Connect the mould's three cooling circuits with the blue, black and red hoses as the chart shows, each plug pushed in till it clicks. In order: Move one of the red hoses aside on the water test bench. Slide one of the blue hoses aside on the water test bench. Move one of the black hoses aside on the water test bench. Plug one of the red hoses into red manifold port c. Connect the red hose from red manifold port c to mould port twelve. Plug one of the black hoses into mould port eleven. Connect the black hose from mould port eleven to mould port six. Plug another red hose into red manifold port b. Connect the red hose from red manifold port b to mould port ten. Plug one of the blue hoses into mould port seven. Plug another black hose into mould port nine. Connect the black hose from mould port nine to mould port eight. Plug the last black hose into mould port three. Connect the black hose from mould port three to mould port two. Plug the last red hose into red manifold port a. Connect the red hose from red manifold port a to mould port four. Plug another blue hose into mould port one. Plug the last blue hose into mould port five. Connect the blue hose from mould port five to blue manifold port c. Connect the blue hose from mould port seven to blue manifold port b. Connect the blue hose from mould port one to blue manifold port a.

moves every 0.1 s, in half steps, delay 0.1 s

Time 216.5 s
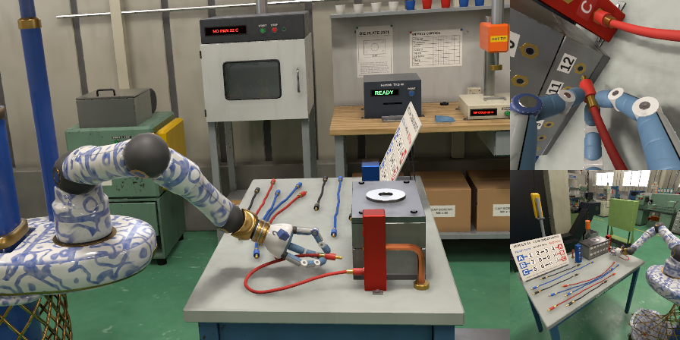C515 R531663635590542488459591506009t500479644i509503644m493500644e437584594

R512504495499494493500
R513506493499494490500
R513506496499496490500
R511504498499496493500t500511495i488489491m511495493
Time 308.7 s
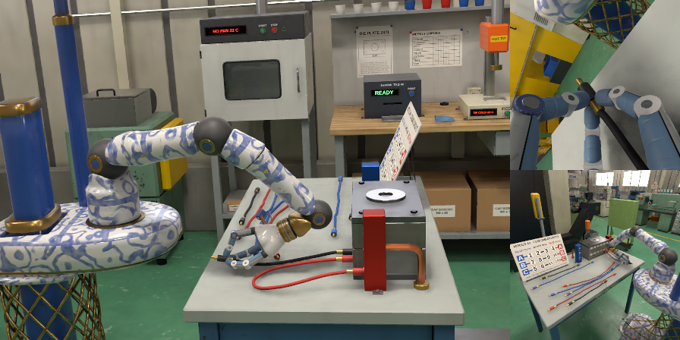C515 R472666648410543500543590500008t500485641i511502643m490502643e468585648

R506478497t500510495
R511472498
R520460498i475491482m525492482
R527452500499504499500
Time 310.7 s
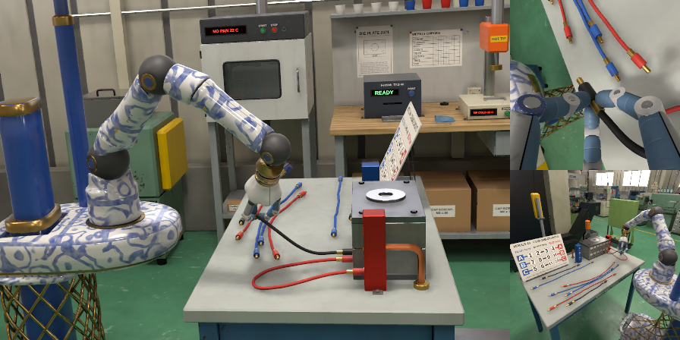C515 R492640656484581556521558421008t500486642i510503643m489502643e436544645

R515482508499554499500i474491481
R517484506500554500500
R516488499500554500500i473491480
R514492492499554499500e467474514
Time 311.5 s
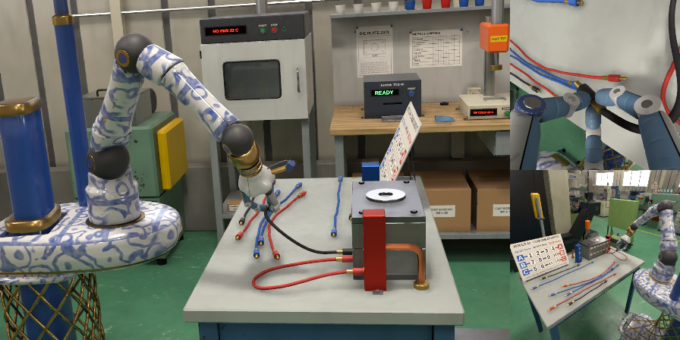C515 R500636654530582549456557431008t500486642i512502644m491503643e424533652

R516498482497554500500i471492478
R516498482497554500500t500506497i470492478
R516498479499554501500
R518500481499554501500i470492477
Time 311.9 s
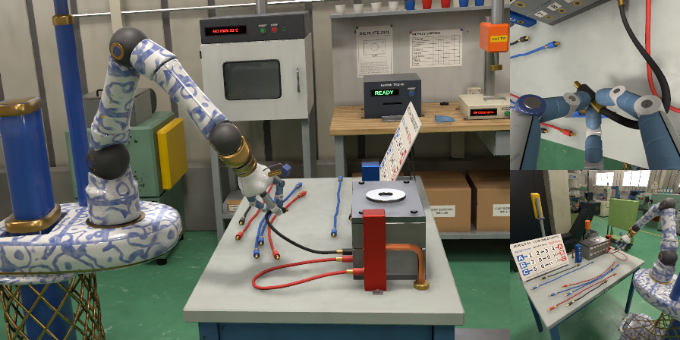C515 R505636650546583532432556454008t500486642i512503644m491503643e421529657

R519500482497554500500
R518498484497554500500m527492480
R516498482499554501500i469493477
R518498481499554501500t500505498
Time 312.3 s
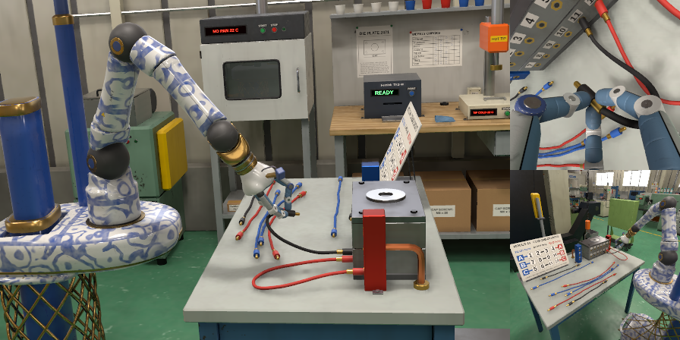C515 R509636645555583511418556485008t500486642i512503644m491503643e421528663

R521498478501554499500i469493476
R521500478505550493500m526493481
R518502481509532489500m527493481
R513504485510516488500
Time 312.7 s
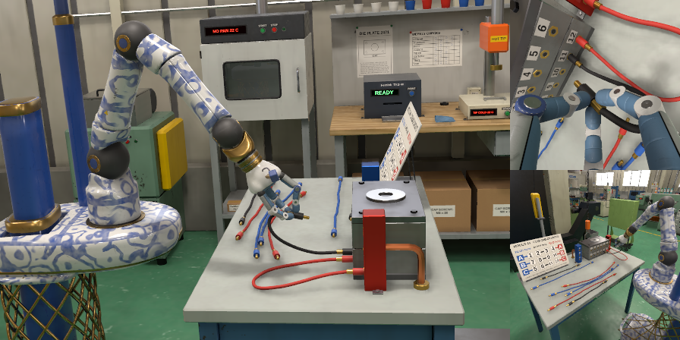C515 R514636640558581493421558518008t500486642i511503644m490503643e423528664

R509502486512510486500i469492476e477514431
R507500490515508486500e486510456
R512498486518506481500t500504498m527494481e507508490
R522498480524506467500e522514488
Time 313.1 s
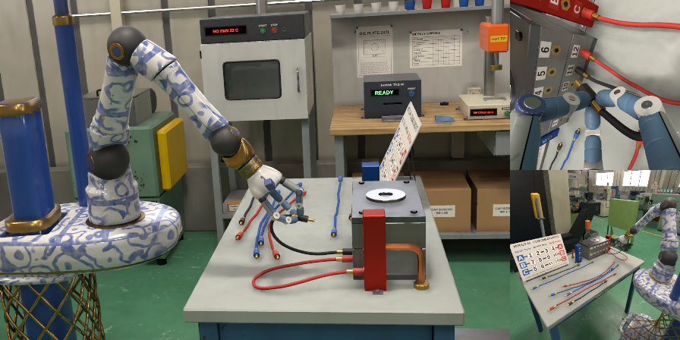C515 R516636638565576497429563531008t500486642i511504644m490503643e421530655

R527504473530508459500
R522510474534506458500
R519516485534504460500m528495481
R517520492534504463500i470491476
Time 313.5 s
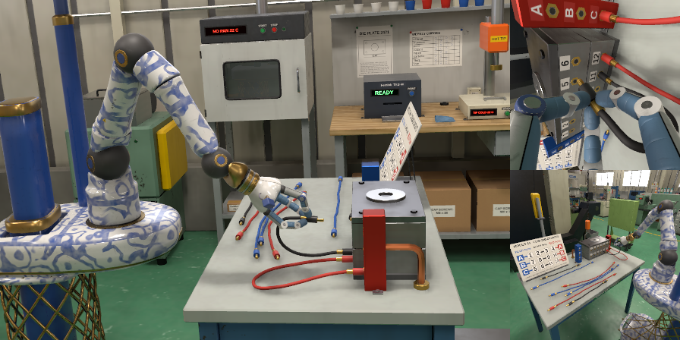C515 R522637633584554508449571550008t500486642i510504643m489502643e427538645

R520524495531502469500
R524528494524502476500
R527530497515502484500t500503499
R526528498506500492500m530497481
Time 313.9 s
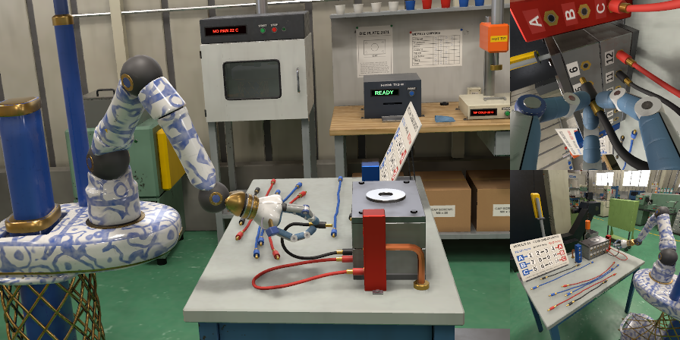C515 R527642632593534515465568565008t500486642i509505643m489500643e433550633

R520520498m530498480
R510510499i472488477m531499480
Ri473487477m531500480
hold
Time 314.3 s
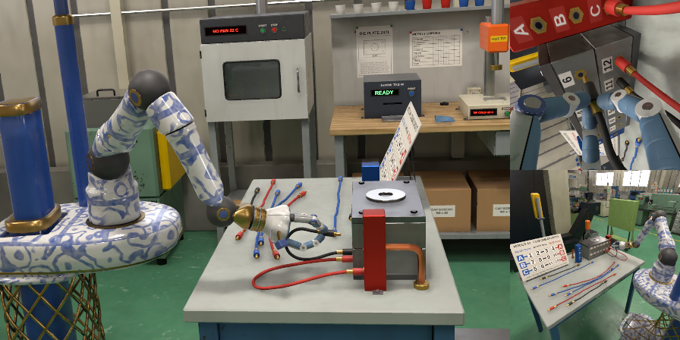C515 R530646632594532516466567566008t500486642i508506643m488500643e435554631

Ri474487478
Rm532501480
Rm532501479
Ri474486478
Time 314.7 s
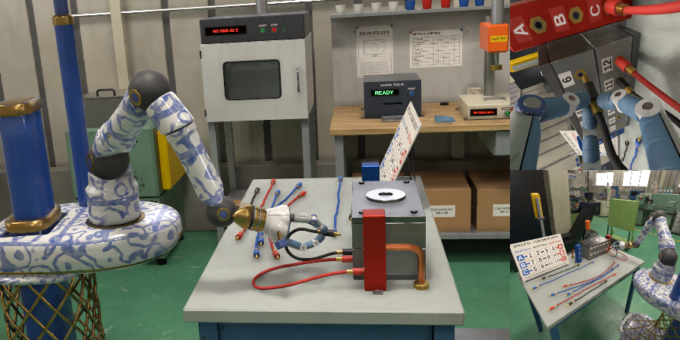C515 R530646632594532516466567566008t500486642i509506643m489500643e435554631

Rt500502499m532502479
Ri475486478
Ri475487479
Rm532502480
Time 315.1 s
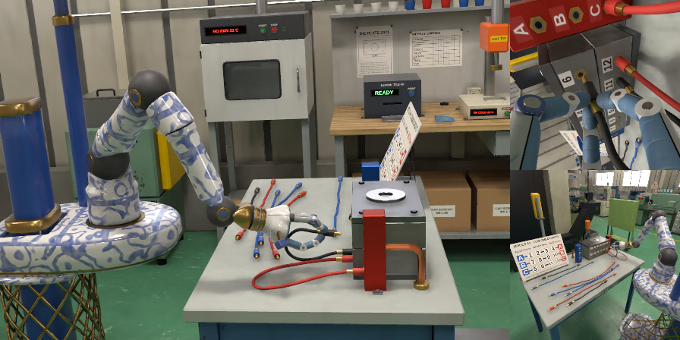C515 R530646632594532516466567566008t500485642i509505643m489500642e435554631

hold
R504500502500498497500t500503499i475487479
R507502502500496497500
R510502502499492496500
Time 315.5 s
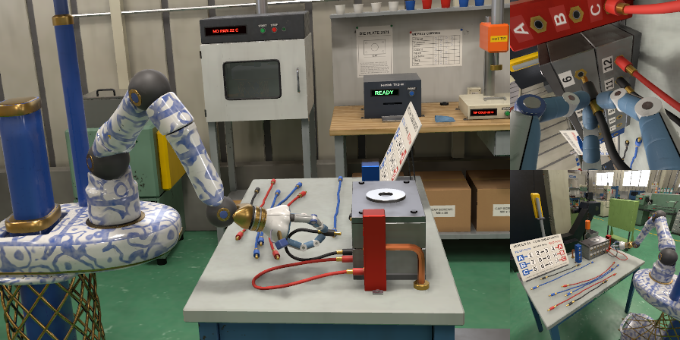C515 R531646632594531517466568565008t500485642i509505643m489500642e436555630

R514502501500490494500
R514502501500490494500i475486479
R514502501499490493500
R511502500499492496500
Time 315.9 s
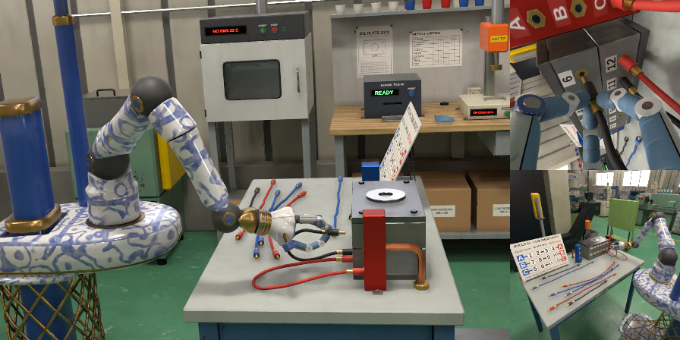C515 R534646633593527524464569563008t500485642i509505643m489500642e437559628

R508502500500494497500
R508500500
R510500499499500499500
R511500498
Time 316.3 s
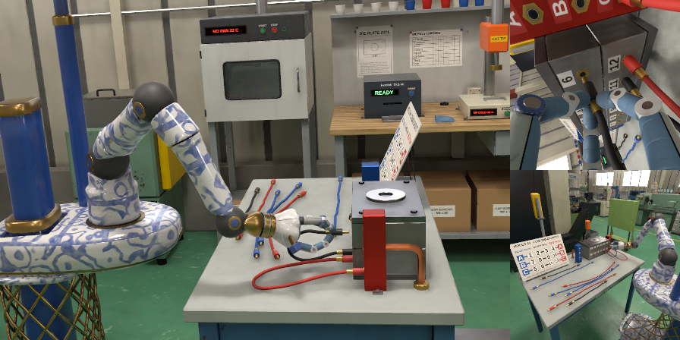C515 R536646633593525527463570561008t500485642i510505643m489500642e438560627

R511500498
R511500498
R510500499
R508498500t500504498i476486479m532503480
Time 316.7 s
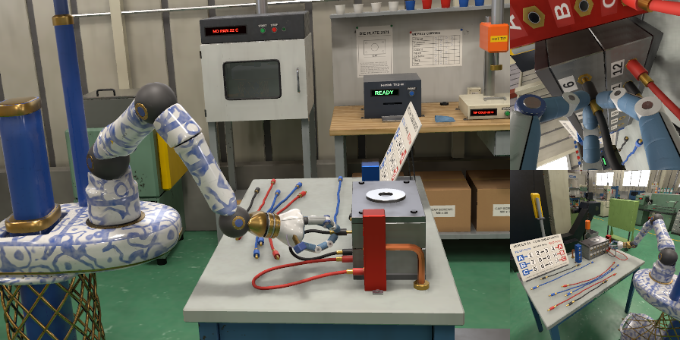C515 R538646632593525527463570561008t500485642i510505643m489500642e439561627

hold
hold
R509500498
R514500498i475485479
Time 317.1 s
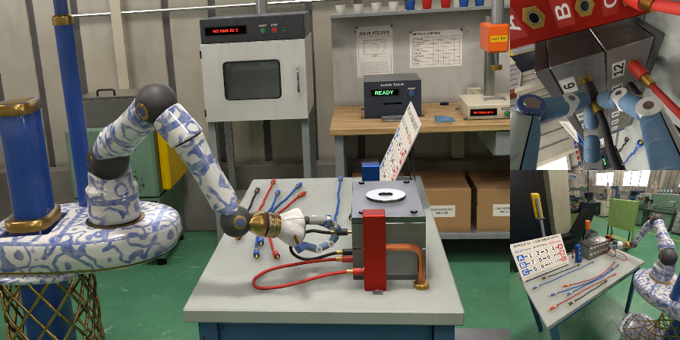C515 R538646632593526527463570561008t500486642i510505643m490501642e439561627

R517500498m531502481
R514500498
R517500498
R520500498
